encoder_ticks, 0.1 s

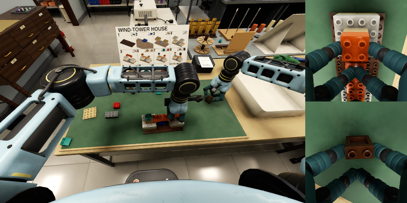R joints 99 64 -113 94 93 -75 -12, 489 -359 45, 0 0 -100, 77 64 1, 24, tips 18 -17 130, 19 24 131, -19 5 130, -19 -4 131. L joints 87 -3 -90 90 84 -90 95, 366 -115 92, 4 0 -100, -100 -3 -4, 24, tips 19 19 129, 19 -21 131, -19 -6 130, -19 3 131. Torso joints 642. Base. Head -4 54. Camera 126 -7 532, 58 -4 -81, -7 -100 0
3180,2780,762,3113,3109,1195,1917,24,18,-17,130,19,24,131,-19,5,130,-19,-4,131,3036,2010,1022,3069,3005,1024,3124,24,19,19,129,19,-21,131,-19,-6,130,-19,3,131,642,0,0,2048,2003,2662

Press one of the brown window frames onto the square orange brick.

3179,2778,762,3110,3110,1196,1915,9,18,14,112,19,-24,99,-19,-34,94,-19,38,91,3026,2008,1012,3063,2997,1033,3121,10,19,-10,114,19,24,98,-19,36,91,-19,-39,90,641,0,0,2048,2003,2662
